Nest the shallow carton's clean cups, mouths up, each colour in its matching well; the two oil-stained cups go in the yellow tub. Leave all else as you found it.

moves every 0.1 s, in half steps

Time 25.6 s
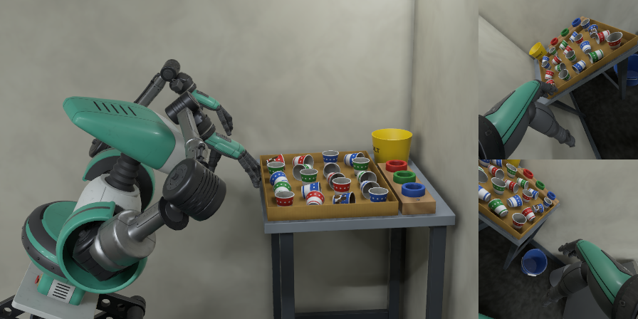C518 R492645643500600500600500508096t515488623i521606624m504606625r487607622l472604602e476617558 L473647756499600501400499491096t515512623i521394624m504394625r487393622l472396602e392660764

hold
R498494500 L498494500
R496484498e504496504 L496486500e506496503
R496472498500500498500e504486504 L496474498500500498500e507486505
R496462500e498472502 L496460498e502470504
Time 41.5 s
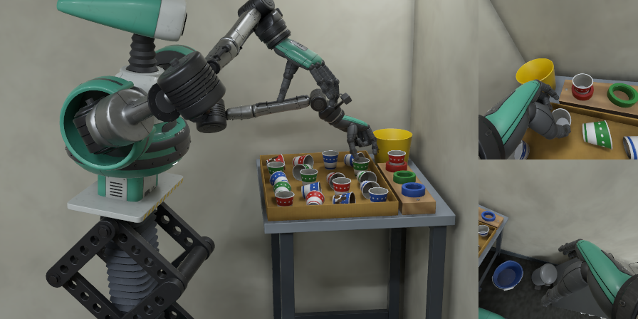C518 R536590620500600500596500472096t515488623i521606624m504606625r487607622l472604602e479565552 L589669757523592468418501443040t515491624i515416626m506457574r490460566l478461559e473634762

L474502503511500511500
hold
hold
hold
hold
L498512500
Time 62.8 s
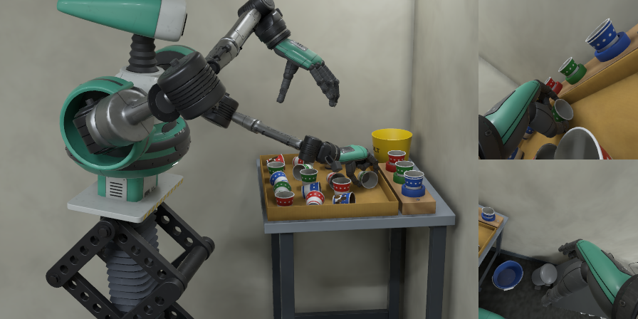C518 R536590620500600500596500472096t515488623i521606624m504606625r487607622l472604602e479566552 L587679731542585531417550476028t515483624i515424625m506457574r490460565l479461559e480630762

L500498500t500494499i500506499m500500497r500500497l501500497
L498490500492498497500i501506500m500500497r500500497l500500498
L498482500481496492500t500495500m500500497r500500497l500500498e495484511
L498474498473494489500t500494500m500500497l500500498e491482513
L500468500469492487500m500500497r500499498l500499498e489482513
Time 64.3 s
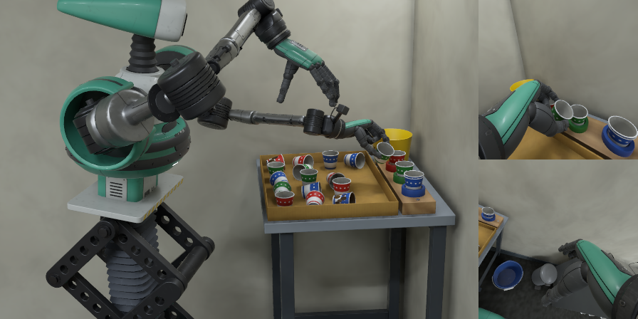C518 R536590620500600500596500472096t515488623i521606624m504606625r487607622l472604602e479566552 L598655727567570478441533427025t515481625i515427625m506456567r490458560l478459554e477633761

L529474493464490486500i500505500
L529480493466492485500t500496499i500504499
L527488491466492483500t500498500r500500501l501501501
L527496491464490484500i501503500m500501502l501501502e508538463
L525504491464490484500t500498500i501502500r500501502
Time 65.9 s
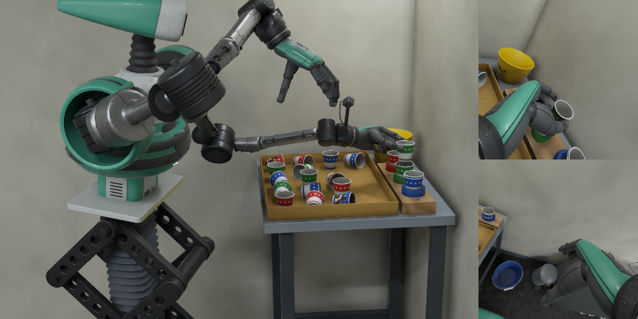C518 R536590620500600500596500472096t515488623i521606624m504606625r487607622l472604602e479565552 L610653723586532459457499410025t515482625i515426626m506457573r490459565l479461559e478652743

L498534498
L500542500e493510489
L500542500t500499500i500501500e493510489
L500534500e495508488
L500524500t500501500i500499500
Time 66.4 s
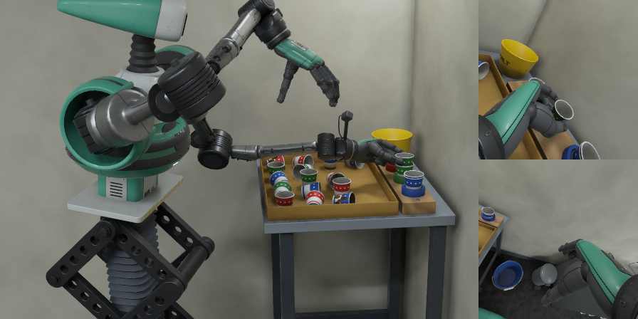C518 R536590620500600500596500472096t515488623i521606624m504606625r487607622l472604602e479565552 L610663722586531459457500410026t515482625i515426626m506457573r490459565l479461559e477655739

L498512500t500501500i500499500
Lt500502500i500498500
L500500500t500503500i500497500
Lt500506500i500494500
Lt500508500i500491500m500500501r500500501
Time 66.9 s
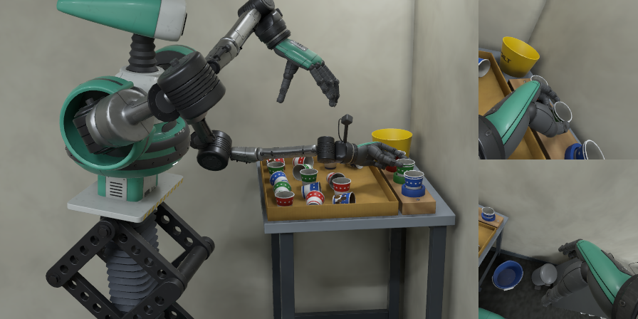C518 R536590620500600500596500472096t515488623i521606624m504606625r487607622l472604602e479565552 L610665722586531459457500410032t515486625i515422626m506457573r490459565l479461559e476655738

Lt500506500
Ll500500501
L486500499502500504500i500499500
L468500499505500510500
L447502497508500517500
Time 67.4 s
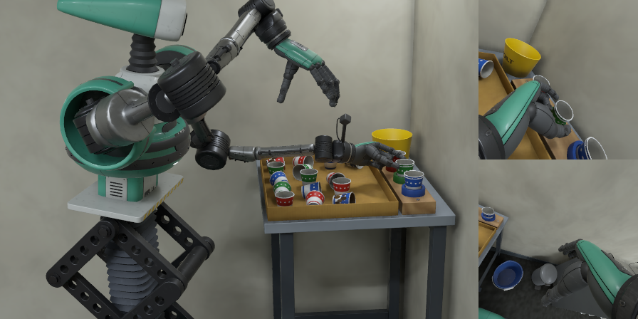C518 R537590620500600500596500472096t515488623i521606624m504606625r487607622l472604602e479565552 L606665722585535460457500410041t515492625i515415626m506457574r490459566l479461560e474655740

L435504491510500523500t500499500e464480544
L424506484511500525500e462476544
L417508478513500529500
L413506477513502529500
L413508477513502531500
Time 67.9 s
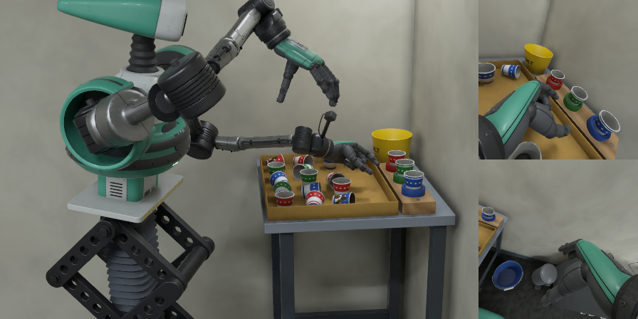C518 R536590620500600500596500472096t515488623i521606624m504606625r487607622l472604602e479565552 L586667719575557465458500409040t515491625i515415626m506457574r490459566l479461560e464650750

L417508476513500529500e476480523
L423506478513500527500
L436506481510500523500
L448506483508500519500
L467504489505502514500
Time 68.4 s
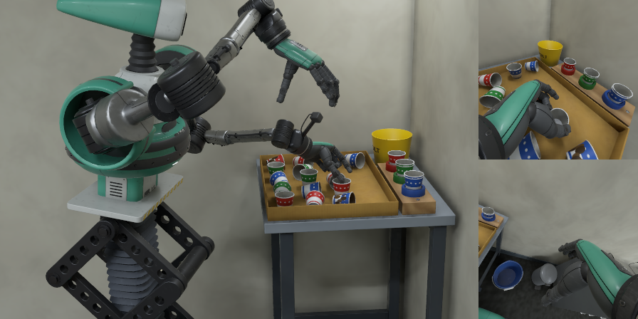C518 R536590620500600500596500472096t515488623i521606624m504606625r487607622l472604602e479565552 L567669714560575472458500409040t515491625i515415626m506457574r490459566l479461560e459646754

hold
hold
hold
hold
L500512498
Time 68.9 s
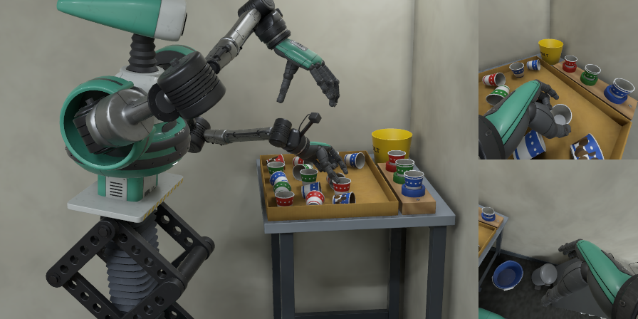C518 R536590620500600500596500472096t515488623i521606624m504606625r487607622l472604602e479565552 L565670714558577472457500410040t515491625i515415626m506457574r490459566l479461560e459646754

L500524498i500501500e498502498
L500528498t500494500i500506500e496502498
L500524500t500490500i500510500e496502498
L498514500t500490500i500510500e498502498
Lt500498499i500503499l500500499e500500500
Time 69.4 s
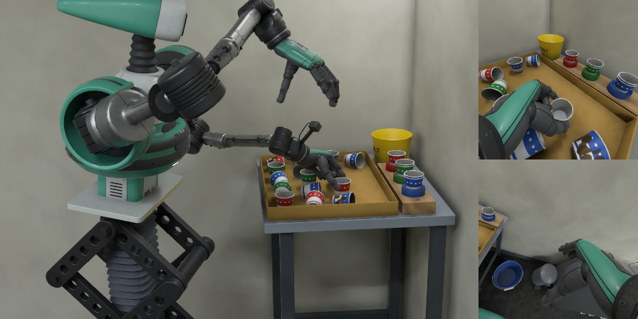C518 R536590620500600500596500472096t515488623i521606624m504606625r487607622l472604602e479566552 L565675713558577472457500410028t515483625i515423626m506457574r490459566l479461560e458647754

Lt500496499i500505499m500500497r500500497l500500498
Ll500500497
Lt500494499i500506499m500500497r500500497
Lm500500497r500500497l501499497
L502498502500498500500i501506500m500500497
L513486511500496500500m500500497r499499498l500499498
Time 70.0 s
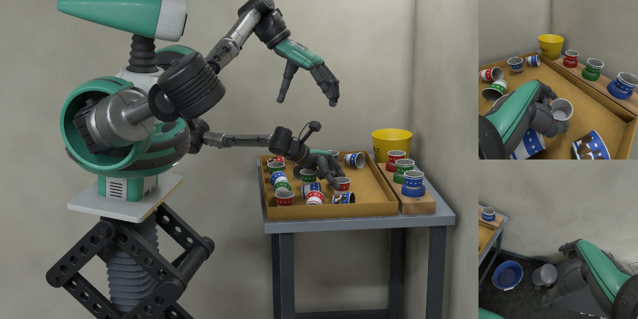C518 R536590620500600500596500472096t515488623i521606624m504606625r487607622l472604602e479566552 L565675713558577472457500410026t515482624i515425625m506457569r491459561l479460555e458647754

L528474519500494498500m500499498r499499498l500499498
L543464530500492498500
L552458539500492500500e544494501
L561450546500490500500t500493500i500506499m500500499e555488502
L568446551500488500500e560488500
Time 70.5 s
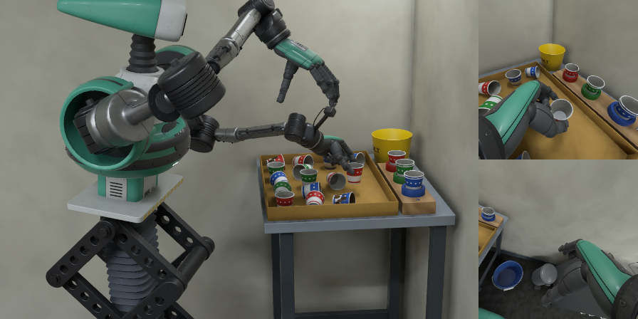C518 R536590620500600500596500472096t515488623i521606624m504606625r487607622l472604602e479565552 L577666722560576477464500407026t515482624i515426626m506456567r490459559l479459553e468646753

L574446553498486498500e566488495
L576448554498486498500t501495499i501505499e568484493
L576454556500486498500t501497499i501504499m500500501r500500501l500500501
L574460557500488500500t501498500i501503500m500500502l500501501
L570470553500488500500m500500503r500500502l500501502
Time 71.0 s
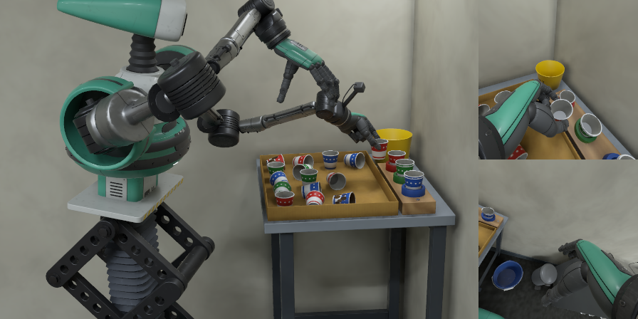C518 R536590620500600500596500472096t515488623i521606624m504606625r487607622l472604602e479565552 L597654737563576483475499403025t515481624i515427625m506456567r490459560l478459554e485642751

L565480550500488498500t500495500i500505500m500500502
L557492542500490498500i500504499m500500499l501500500
L544498534500494498500m500500499
L524502520t500497499m500500501l501500500
Li500503500r500500501l500500501
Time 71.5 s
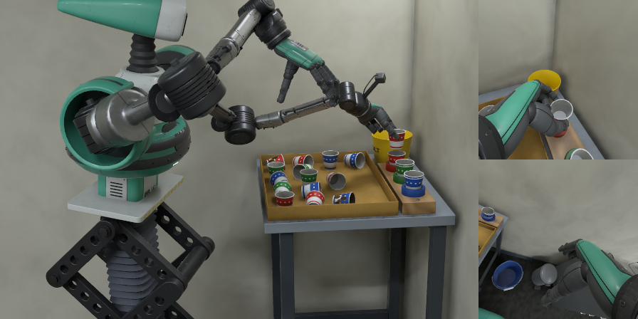C518 R537590620500600500596500472096t515488623i521606624m504606625r487607622l472604602e479565552 L611651747565575487482499402024t515481625i515427625m506456568r490459561l479460555e495639747

L500500500t500498500i500502500m500500502
Lt500496500i500503500l500500501
L500500498500498500500t500497500
hold
Lt500498500m500500501r500501501
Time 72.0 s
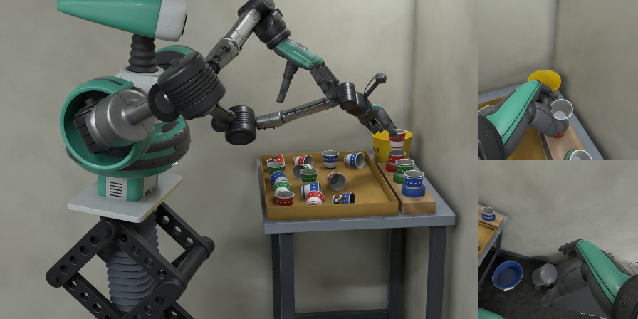C518 R536590620500600500596500472096t515488623i521606624m504606625r487607622l472604602e479565552 L611651747565575488483499401024t515481624i515426626m506456570r490459562l478460556e496639746

Li501502500l501500501
L498500500t500499500m500500502r500500502
L498510500i500502500
L498522498r500500501l500501501e492502505
L500538498m500500501
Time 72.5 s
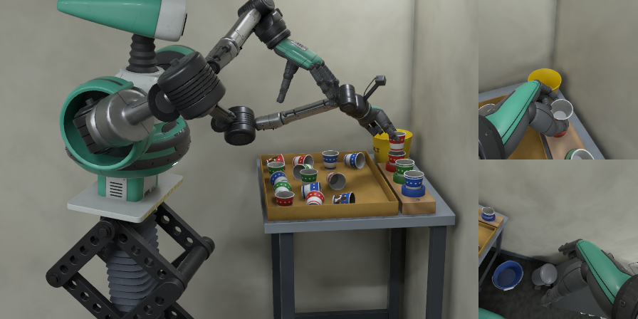C518 R536590620500600500596500472096t515488623i521606624m504606625r487607622l472604602e479566552 L611655747565575488483499401025t515481625i515426626m506456572r490459564l479461558e495640746

L500548500i500501500
L500550500t500499500l500499500
L500540500t500501500i500499500m500500499l500499499
L500522500t500502500i500499500
Lt500502500i500498500
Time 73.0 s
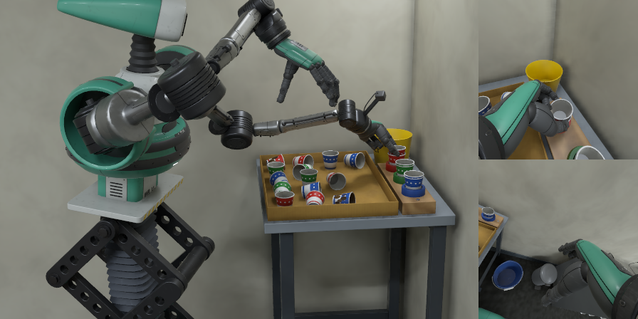C518 R536590620500600500596500472096t515488623i521606624m504606625r487607622l472604602e479566552 L611664747565575488483499401027t515483625i515425626m506456572r490460564l478460557e493642745

Lt500503500i500498500
Lt499506500i500494500m500500501l501500501
Lt499511499i500489499m500500502r500500501
Li500492499l500500501
Lt500503500i500497500m500500502r500500501l500501501
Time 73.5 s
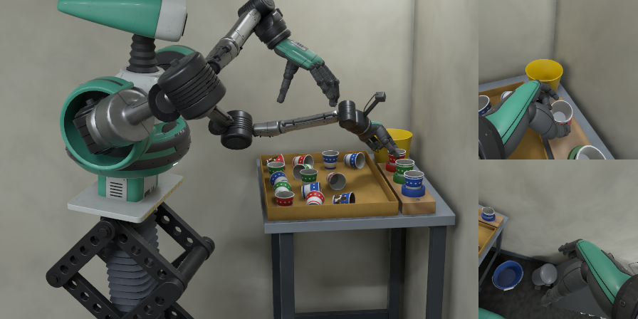C518 R536590620500600500596500472096t515488623i521606624m504606625r487607622l472604602e479566552 L611664747565575488483499401042t515493624i515415625m506456573r490460565l479460558e493642745

L494498501502502502500r500500501
L481498508505506510500t500498500i500501500
L464496518510512517500l500500501
L446496526513516525500t500499500e469472547
L433498531513518531500
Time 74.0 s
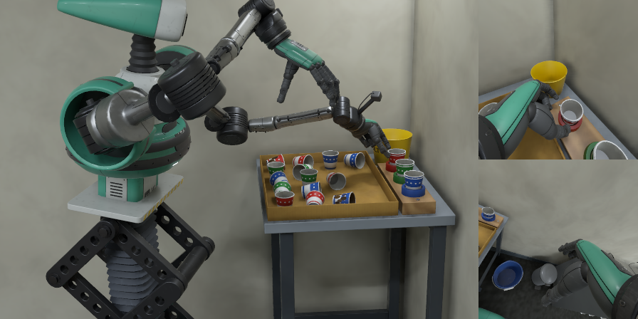C518 R536590620500600500596500472096t515488623i521606624m504606625r487607622l472604602e479566552 L603664750555583489476503403041t515492624i515415625m506456574r490460566l478461559e489639751

L421498536515520533500
L413500537515520533500
L408502540515520533500
L406504540515520533500
L404506540515520533500
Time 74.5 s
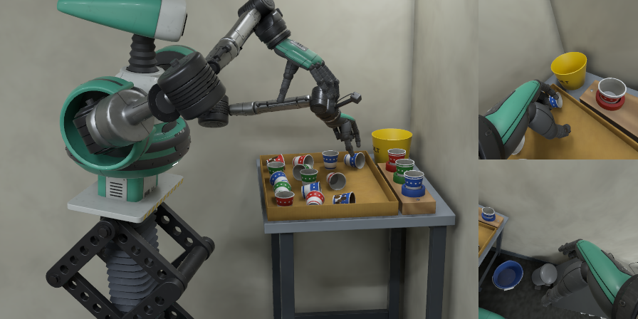C518 R536590620500600500596500472096t515488623i521606624m504606625r487607622l472604602e479566552 L580665760528596494458507410040t515491624i515415625m506456574r490460566l478461560e474631764

L406508540515520533500e434488519
L408512542515520533500e437490513
L416514539515520533500e443492508
L423516534515520533500e452492505
L435518531515518531500e464490506
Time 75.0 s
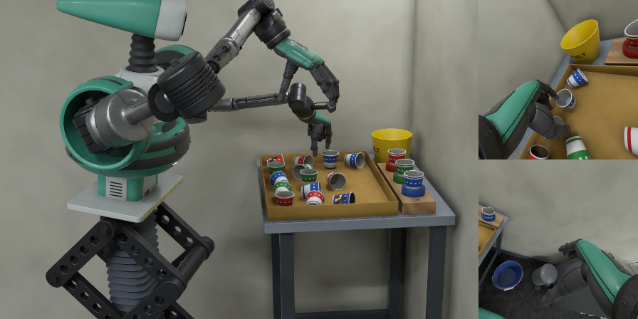C518 R536590620500600500596500472096t515488623i521606624m504606625r487607622l472604602e479565552 L556668771499600506440504420040t515491624i515415625m506456574r490460566l478461560e458628767

L448518523513516527500
L463516516510512521500
L481508508505506514500
hold
hold
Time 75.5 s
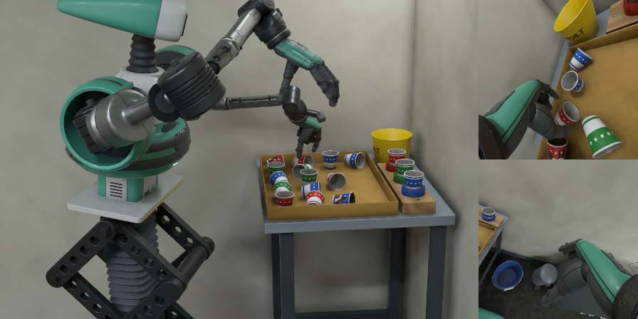C518 R536590620500600500596500472096t515488623i521606624m504606625r487607622l472604602e479566552 L547671775484598514433500426040t515491624i515415625m506456574r490460566l478461560e454627768

hold
L500500500
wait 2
L498512502
L498524502
L498532502
